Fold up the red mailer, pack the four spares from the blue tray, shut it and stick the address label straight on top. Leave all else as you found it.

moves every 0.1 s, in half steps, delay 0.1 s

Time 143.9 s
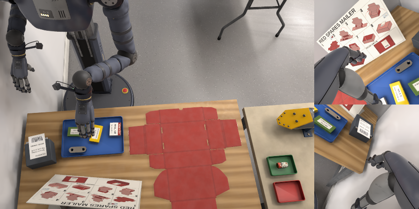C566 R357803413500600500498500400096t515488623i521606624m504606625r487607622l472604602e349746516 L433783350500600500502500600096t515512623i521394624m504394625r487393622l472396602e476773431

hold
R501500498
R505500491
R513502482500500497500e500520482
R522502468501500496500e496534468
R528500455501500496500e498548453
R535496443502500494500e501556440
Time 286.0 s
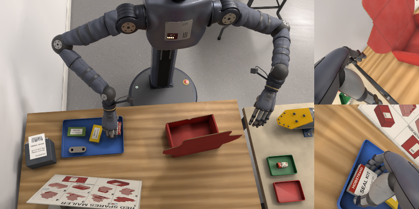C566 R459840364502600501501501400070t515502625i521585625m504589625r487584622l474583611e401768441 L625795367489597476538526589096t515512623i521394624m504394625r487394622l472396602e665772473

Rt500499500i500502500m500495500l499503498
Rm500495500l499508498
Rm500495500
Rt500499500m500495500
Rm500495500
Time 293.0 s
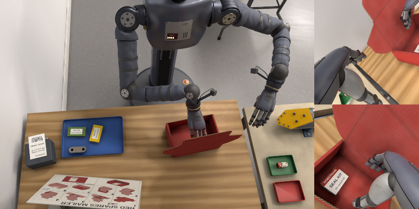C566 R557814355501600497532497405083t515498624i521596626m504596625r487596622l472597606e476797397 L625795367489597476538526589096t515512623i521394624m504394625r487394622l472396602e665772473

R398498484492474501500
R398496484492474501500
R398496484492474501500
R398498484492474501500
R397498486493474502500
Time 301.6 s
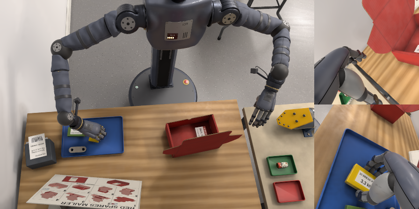C566 R435840359499600502598501482048t516515625i521579626m504578625r487576622l473575609e403765432 L625795367489597476538526589096t515512623i521394624m504394625r487394622l472396602e665772473

Ri500494500m500501500l500495500
Ri500494500l500495500
Rt500504500i500498500m500499500r500499500l500503500
Rt501509499i500496499m500497500
Rt501514498i500494498m500496499r500498500
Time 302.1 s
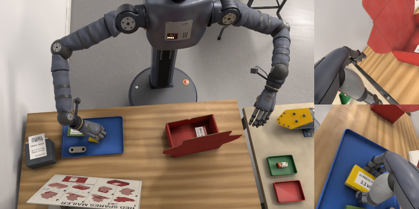C566 R435840359499600502598501482049t515513625i521576626m504578625r487577622l473569609e403765432 L625795367489597476538526589096t515512623i521394624m504394625r487394622l472396602e665772473

hold
Ri500492499m500496500l500499500
Rm500496500r500498499
hold
hold
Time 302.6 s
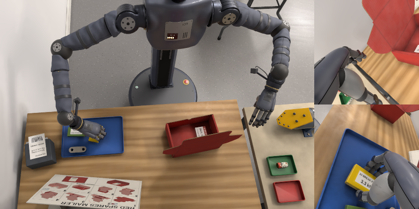C566 R435840359499600502598501482046t515516624i521576625m504576625r487576622l473572609e403765432 L625795367489597476538526589096t515512623i521394624m504394625r487394622l472396602e665772473

hold
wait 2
R497484500
R497460500
R501428498
R508410499500502500500
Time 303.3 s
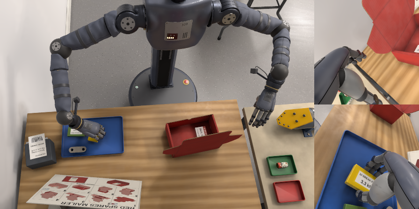C566 R434837359499600502598502482046t515515624i521576625m504576625r487576621l473572609e402763432 L625795367489597476538526589096t515512623i521394624m504394625r487394622l472396602e665772473

R526416494496508499500
R549438489494514498500
R575462483494522495500
R593480477492528494500
R602486476490528494500
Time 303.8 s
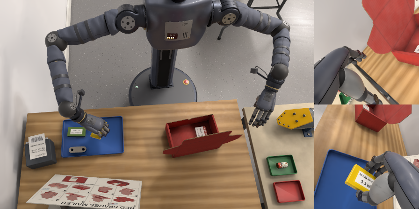C566 R445818357500600499596499471046t515515624i521576625m504576625r487576621l473572609e399755435 L625795367489597476538526589096t515512623i521394624m504394625r487394622l472396602e665772473

R604488476490528494500
R604488476490530494500
R603488477491530495500
R602486479492530494500
R603488480492530494500
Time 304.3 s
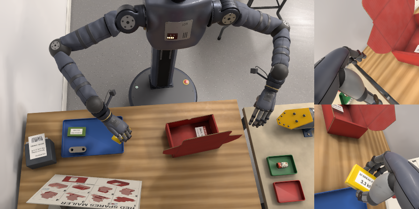C566 R473815350503599489584491447046t515515624i521576625m504576625r487576621l473572609e403762429 L625795367489597476538526589096t515512623i521394624m504394625r487394622l472396602e665772473

R604490483494532495500
R603494490498532496500
R603496496501532498500
R605498500504534498500
R604498504507534498500e597556438
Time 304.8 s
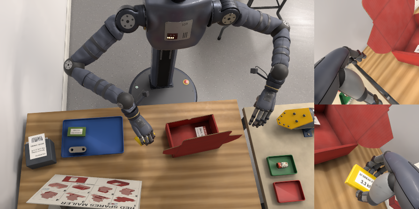C566 R502813346503599485565487425046t515515624i521576625m504576625r487576621l473572609e418780415 L625795367489597476538526589096t515512623i521394624m504394625r487394622l472396602e666772473

R604502510511534499500
R605504513513534500500
R606506514513532500500
R603506514511532499500
R596510513511530499500
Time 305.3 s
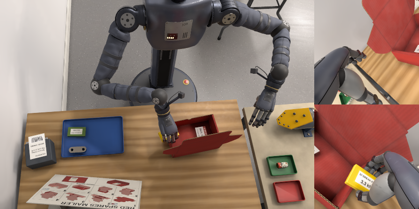C566 R530814349501600495538495408046t515515624i521576625m504576625r487576621l473572609e448793400 L625795367489597476538526589096t515512623i521394624m504394625r487394622l472396602e666772473

R575530511510522498500
R549550507506514500500
R522570505503508500500e518518516
R504580501
R498578499
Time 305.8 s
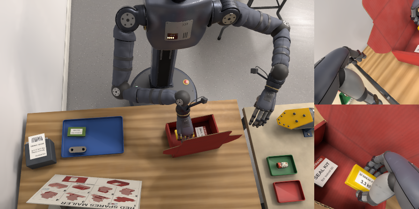C566 R548824352501600502520502402046t515515624i521576625m504576625r487576621l473572609e468799399 L625795367489597476538526589096t515512623i521394624m504394625r487394622l472396602e665772473

R499568502
R499548502
R499532502
R500516500t500512499m500496499r501499500
hold
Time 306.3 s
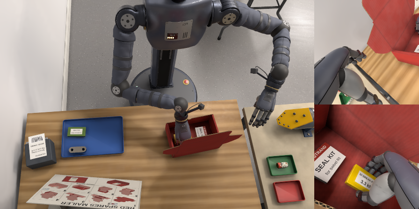C566 R548840352501600502520502402046t515515624i521576625m504576625r487576621l473572609e467803404 L625795367489597476538526589096t515512623i521394624m504394625r487394622l472396602e665772473

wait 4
R500502500t500509499i500495499m500497499
Rt500503500i500499500m500499500r500499500
Rt500499500i500501500m500501500r500501500l500501500
R500500500t500498500i500503500m500503500r500503500l500503500
R500494500t500497500i500504500m500504500r500504500l500504500
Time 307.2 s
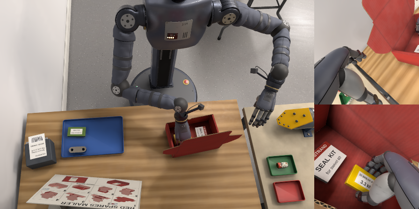C566 R548841352501600502520501402048t515513625i521576625m504576625r488576621l473572609e467803404 L625795367489597476538526589096t515512623i521394624m504394625r487394622l472396602e665772473

R500486500t500496500i500506500m500505500r500505500l500506500
R500462500t500491500i500511500m500511500r500511500l500515500
R500438500e501480477
R498418499t500495500
R494408498l500503499
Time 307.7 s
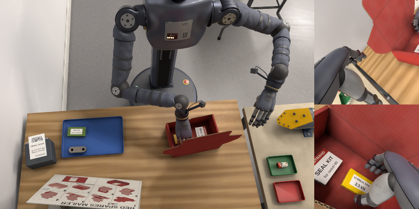C566 R548831352502600502520501402068t515505625i521588625m504588625r488588621l473589609e467801402 L625795367489597476538526589096t515512623i521394624m504394625r487394622l472396602e665772473

R479416497497500500500
R457436495496502499500
R428464492493504499500
R408484488490504497500e412492520
R398494487488504495500
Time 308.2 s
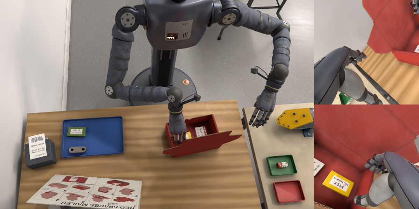C566 R536814350502600497518496402070t515504625i521589625m504589625r488589621l473589609e461796398 L625795367489597476538526589096t515512623i521394624m504394625r487394622l472396602e665772473

R395496487487504497500
R397496488488504498500
R397496488488504498500
R397500491491504498500e406468552
R399502495494504498500e412460554
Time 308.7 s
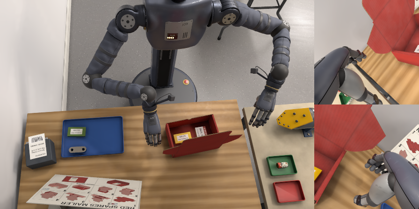C566 R508813346505599485514485402070t515504625i521589625m504589625r488589621l473589609e434793410 L625795367489597476538526589096t515512623i521394624m504394625r487394622l472396602e665772473

R399504501496504499500e417454558
R398506505500504500500
R399510511503504500500
R399514514504504501500
R399516517506504502500
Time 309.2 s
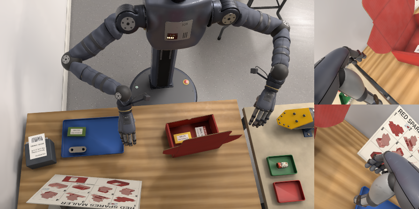C566 R480814347505599484511484402070t515504625i521589625m504589625r488589621l473589609e411779426 L625795367489597476538526589096t515512623i521394624m504394625r487394622l472396602e665772473

R401516518507506501500
R401516518507506501500
R399516519507504501500
R399516519509504502500
R399516519509504502500
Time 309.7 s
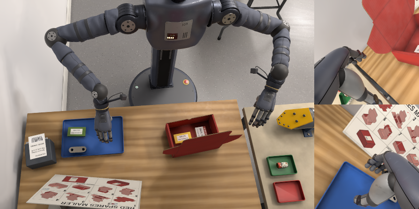C566 R452819352504599490507490401070t515504625i521589625m504589625r488589621l473589609e398755439 L625795367489597476538526589096t515512623i521394624m504394625r487394622l472396602e665772473

R399516519507504501500
R399516519507504501500
R399516519507504501500
R399516519509504502500
R399518519509504502500e506460500
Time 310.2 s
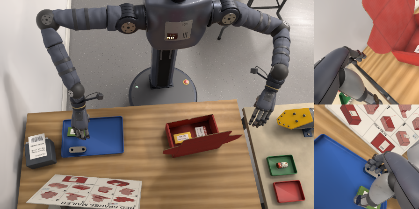C566 R425823358503600497503497400070t515504625i521589625m504589625r488589621l473589609e396731444 L625795367489597476538526589096t515512623i521394624m504394625r487394622l472396602e665772473

R406516518507504501500e509460489
R441508510e509472484
R482502503
hold
hold
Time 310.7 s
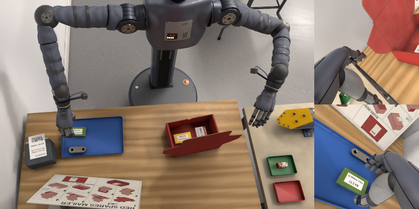C566 R409826361502600501501501400070t515504625i521589625m504589625r488589621l473589609e398723441 L625795367489597476538526589096t515512623i521394624m504394625r487394622l472396602e665772473

R500500500
hold
hold
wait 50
R500504500
R501526498t500502500i500498500m500499500
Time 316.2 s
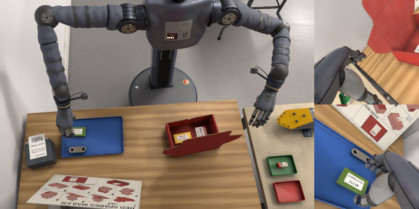C566 R409826361502600501501501400070t515504625i521589625m504589625r488589621l473589609e398723441 L625795367489597476538526589096t515512623i521394624m504394625r487394622l472396602e665772473

R503548500t500507500i500496500m500498500
R502554501500502500500t500501500i500499500m500499500
R500546500i500501500m500501500
R500538500m500501500
R501530498
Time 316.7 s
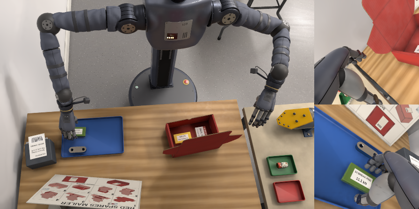C566 R409838361502600502500502400067t515506625i521588625m504588625r488589621l473589609e396735443 L625795367489597476538526589096t515512623i521394624m504394625r487394622l472396602e665772473

R500518500
hold
hold
Rm500501501
hold
hold
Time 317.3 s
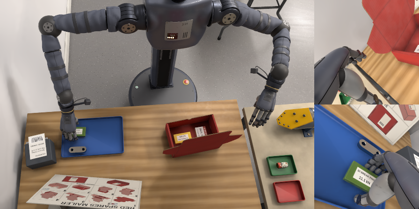C566 R409840361502600501500501400067t515506625i521588625m504588625r488589621l473589609e396739443 L625795367489597476538526589096t515512623i521394624m504394625r487394622l472396602e665772473

Rt500504500i500495500m500495501r500495500l500497500
Rl500497500
Ri500495500m500495500r500495500l499498500
R500504503t500503500i500495500m500495500r500495500l499501499
Rt500503500i500495500m500495500r500495500l499503498
Rt500504500i500495500m500495500r500495500l499503498
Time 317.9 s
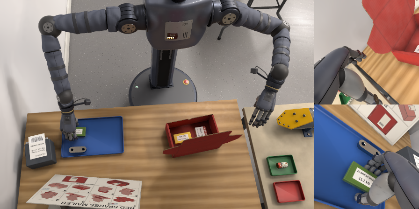C566 R409840360502600501500501400059t515509625i521582625m504584625r488583621l473583611e396739443 L625795367489597476538526589096t515512623i521394624m504394625r487394622l472396602e665772473

Rt500504500i500495500m500495500r500495500l499508498
Rt500504500i500495500m500495500r500495500
Rt500504500i500495500m500495500r500495500
Rt500499500i500499500m500495500r500495500
Rm500495500r500501500
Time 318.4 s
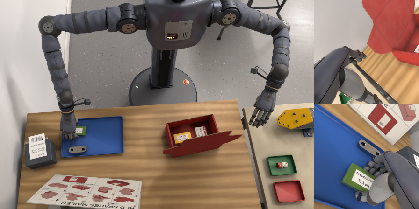C566 R409840360502600501500501400049t515513625i521576625m504578625r488576621l473590609e396739443 L625795367489597476538526589096t515512623i521394624m504394625r487394622l472396602e665772473

Rm500495500
Rt500501500m500501500r499500500
Rt500507500i500497500m500501500r500499500
Rt500511499i500495499m500499500r500499500
Rt500513498i500493499m500497499r500499500
Rt500511498r500498500
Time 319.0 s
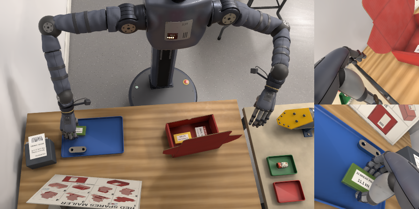C566 R409840360502600501500501400047t516514625i521576625m504576625r488576621l473590609e396739443 L625795367489597476538526589096t515512623i521394624m504394625r487394622l472396602e665772473

Rt500511498i500493499m500495499
Rt500511499
hold
hold
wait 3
R500482503
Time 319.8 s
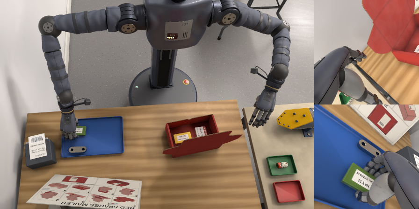C566 R409840360502600501500501400046t516514624i521575625m504575625r487575622l473590609e396739443 L625795367489597476538526589096t515512623i521394624m504394625r487394622l472396602e665772473

R500460503
R502430501
R507412501
R528418495498498499500
R552440492497498500500
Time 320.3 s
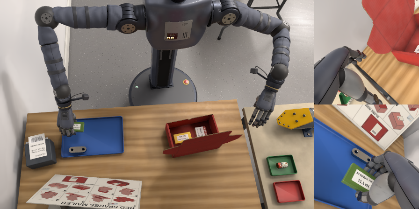C566 R410825361502600501500501400046t516514624i521575625m504575625r487575622l473590609e397725442 L625795367489597476538526589096t515512623i521394624m504394625r487394622l472396602e665772473

R574466487496498499500
R594484482494496498500
R601490481491496498500
R603490480491496498500
R605490479493496499500
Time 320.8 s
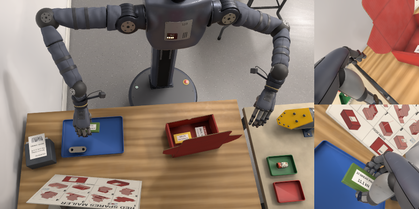C566 R433817356503600495503495400046t516514624i521575625m504575625r487575622l473590609e396730444 L625795367489597476538526589096t515512623i521394624m504394625r487394622l472396602e665772473

R603490480493496499500
R602490482491496498500
R602492482491496498500
R603492480491496498500
R603490480493496499500
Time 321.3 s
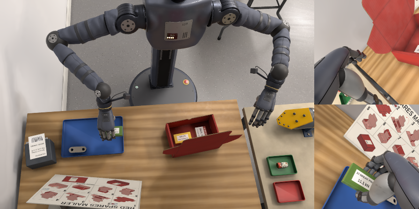C566 R462815351505599488506488401046t516514624i521575625m504575625r487575622l473590609e399758438 L625795367489597476538526589096t515512623i521394624m504394625r487394622l472396602e665772473

R604490483493496499500
R604492483493496499500
R604494489
R603496493497496500500
R603496496e579550441
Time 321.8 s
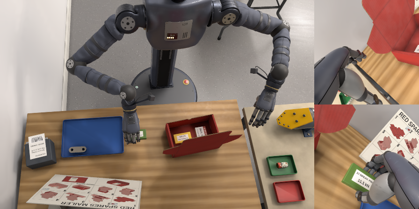C566 R490813346506598483509483402046t516514624i521575625m504575625r487575622l473590609e416784423 L625795367489597476538526589096t515512623i521394624m504394625r487394622l472396602e665772473

R604498502500496500500e583540442
R606500508504496501500e588534446
R605502513507496501500
R603502514507496501500
R602502516509496502500
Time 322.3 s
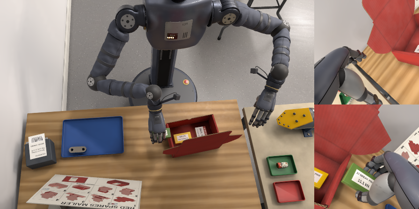C566 R519813348505599486513486402046t516514624i521575625m504575625r487575622l473590609e439795408 L625795367489597476538526589096t515512623i521394624m504394625r487394622l472396602e665771473

R604502517509496502500
R604502517509496502500e598504465
R604504517509496502500e597498469
R604502517509496502500e598496478
R604502517509496502500e600492485
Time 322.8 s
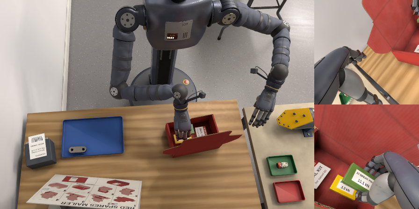C566 R548814353503600495517495402046t516514624i521575625m504575625r487575622l473590609e466798399 L625795367489597476538526589096t515512623i521394624m504394625r487394622l472396602e665772473

R602506516507496501500e594490491
R586518513507496501500e577492499
R566534512e554500507
R537554505503498500500
R513572503
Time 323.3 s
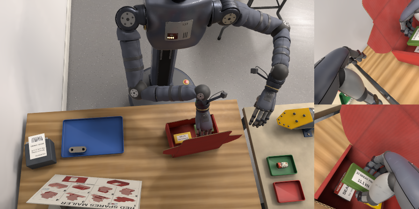C566 R571820357501600501520501402046t516514624i521575625m504575625r487575622l473590609e489796397 L625795367489597476538526589096t515512623i521394624m504394625r487394622l472396602e665772473

R502574501
R499566502
R500548500
R500532500
R499516502
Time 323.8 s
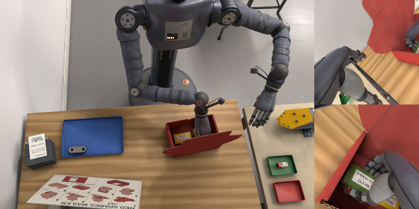C566 R572836357501600502520502402046t516514624i521575625m504575625r487575622l473590609e489801402 L625795367489597476538526589096t515512623i521394624m504394625r487394622l472396602e665772473

hold
hold
R498502499
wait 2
Rm501496500r500498499
Rt500508500i500496500m500498500
Rt500502500i500499500m500499500r500499500
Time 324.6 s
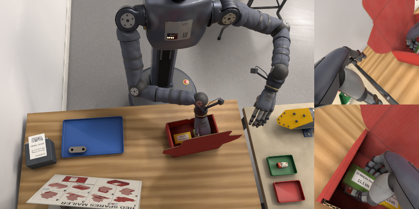C566 R571837357501600502520501402046t516514625i521574625m504574625r487574621l473590609e488802403 L625795367489597476538526589096t515512623i521394624m504394625r487394622l472396602e665772473

R500504500t500499500i500501500m500501500r500502501l500501500
R500502500t500498500i500503500m500503500r500503501l500502499
R500500500t500497500i500505500m500505500r500505500l500504499
R500494500t500496500i500509500m500508500r500508500l500506498
R498482499t500494500i500513500m500512500r500510500l499507497
R498456499t500497499i500509500m500509500l500503499e503484484
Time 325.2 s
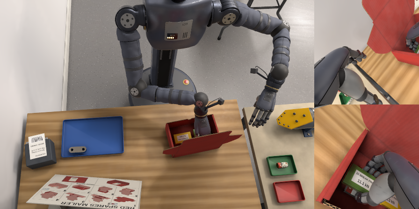C566 R571837357501600502520502402054t516510625i521579625m504579625r487579622l473593608e489802403 L625795367489597476538526589096t515512623i521394624m504394625r487394622l472396602e665772473

R497432500i500504500m500504500l500499500e504478477
R494416500l500497501e505474475
R484416497500502500500i500499500l500495502
R457436492496502499500l500495502
R428462489493502499500l500497501
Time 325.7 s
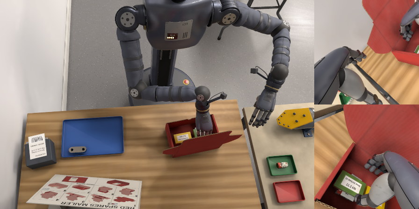C566 R570819357502600502520501402065t515507624i521587625m504587625r487587622l473592608e489797398 L625795367489597476538526589096t515512623i521394624m504394625r487394622l472396602e665772473

R407482486493502499500
R398494484494502498500e404506508
R395498484493502496500e399504514
R395498484491504498500e399502519
R395498484493504499500e403496525
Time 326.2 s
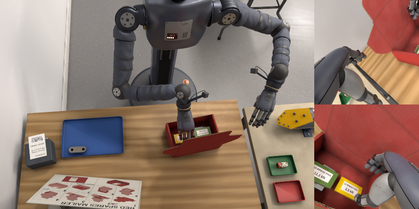C566 R546814353504600494518494402065t516507624i521587625m504587625r487587622l473589609e467798399 L625795367489597476538526589096t515512623i521394624m504394625r487394622l472396602e665772473

R396496483493502499500e403490531
R396496483491502498500e402486538
R395498484491504498500e404482542
R395498484493504499500e406474546
R397500486493502499500e409468549
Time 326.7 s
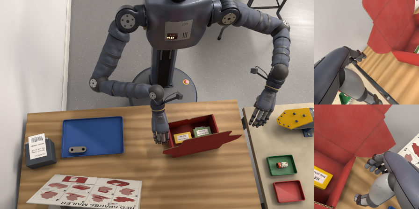C566 R517813348505599486515486402065t516507624i521587625m504587625r487587622l473589609e440795408 L625795367489597476538526589096t515512623i521394624m504394625r487394622l472396602e665772473

R397502486496502499500e415462551
R397506486498504499500e420456550
R397508486500504500500
R395512487504504501500
R397514488506502502500
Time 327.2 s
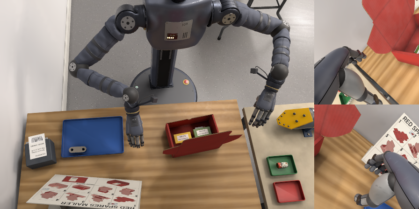C566 R489814344506598483512482402065t516507624i521587625m504587625r487587622l473589609e417784421 L625795367489597476538526589096t515512623i521394624m504394625r487394622l472396602e665772473

R397516488507502501500
R397518488507504501500
R396518490507504501500
R396518490509504502500
R397516488509502502500
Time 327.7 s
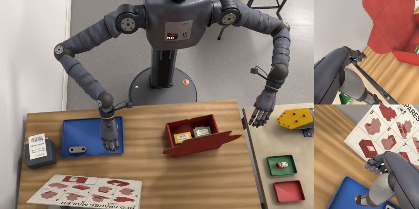C566 R460818341504599489509489401065t516507624i521587625m504587625r487587622l473589609e404768432 L625795367489597476538526589096t515512623i521394624m504394625r487394622l472396602e665772473

R397516488507502501500
R397518488507504501500
R398518490509504502500
R397518488507502504500
R397518488507502504500
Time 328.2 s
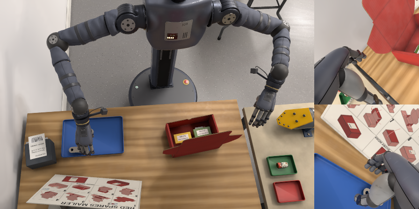C566 R432823338503600497507497400065t516507624i521587625m504587625r487587622l473589609e399758436 L625795367489597476538526589096t515512623i521394624m504394625r487394622l472396602e665772473

R410516492507504501500
R450508497504502501500
R486502498
hold
hold
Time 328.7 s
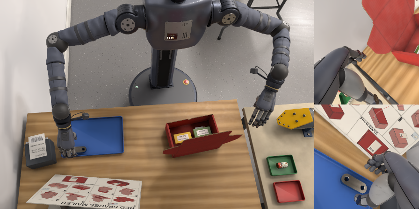C566 R414826336502600502505502400065t515507624i521587625m504587625r487587622l473589609e399758436 L625795367489597476538526589096t515512623i521394624m504394625r487394622l472396602e665772473

hold
hold
hold
hold
hold
hold
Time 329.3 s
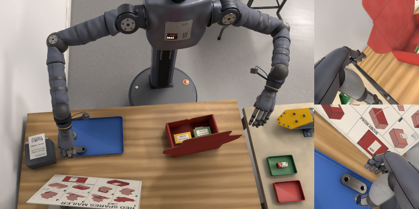C566 R414826336501600502505502400065t515507624i521587625m504587625r487587622l473589609e399758436 L625795367489597476538526589096t515512623i521394624m504394625r487394622l472396602e666772473

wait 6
R499508502t500505500i500496500m500497500r500497500l500496500
R500516503t500514500i500488500m500488500r500489500l500487500
R502520504i500488500r500489500
R500520503t499510500i500489500m500489500r500489500l500490500
R500522503t500503500i500499500m500501500r500495500l500497500
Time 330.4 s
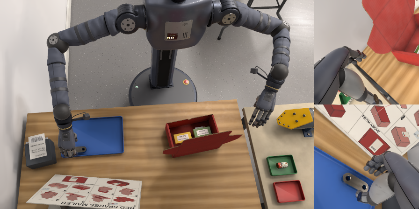C566 R414829337502600502505502400045t516517624i521577625m504578625r487578622l473578609e400759436 L625795367489597476538526589096t515512623i521394624m504394625r487394622l472396602e666772473

R500520503t500499500i500498500m500498500r500497500l500498500
R500520503t500499500
R500520503t500503500i500496500
R500522503t500500501i500499500m500501500
R502524501t500505500i500498500m500499500
